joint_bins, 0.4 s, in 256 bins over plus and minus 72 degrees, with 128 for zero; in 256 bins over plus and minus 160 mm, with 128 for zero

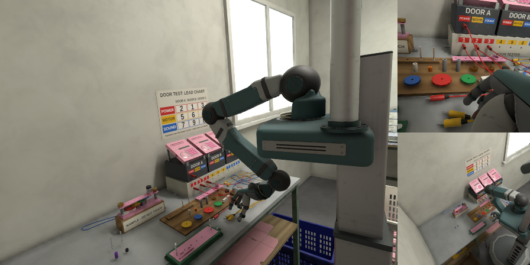R joints 3 98 135 -103 48, 307 22 38, 38 42 -82, 77 -64 3, 47, tips 15 4 124, 15 90 124, 6 43 74. Torso joints 824. Camera -76 733 527, 58 -79 -18, -81 -57 -10

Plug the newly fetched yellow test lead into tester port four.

137 130 117 123 129 126 128 128 128 128 128 128 128 128 128 128
